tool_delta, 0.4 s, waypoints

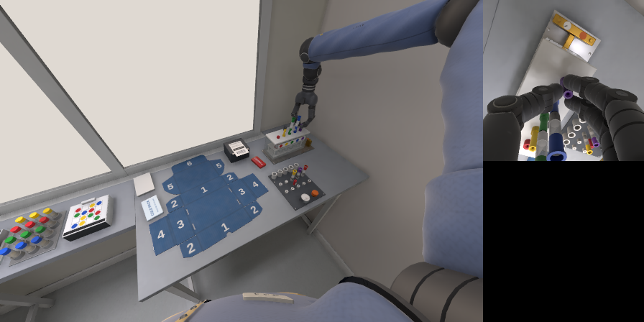R 334 492 792, 4 100 -9, 79 -9 -61, 0, tips 0 -11 177, 15 9 178, -15 12 178. Base. Camera 668, 0 71 71, 100 0 0

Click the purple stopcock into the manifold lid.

R500500500500500500516t500492500i500509500m500506500 B500500500
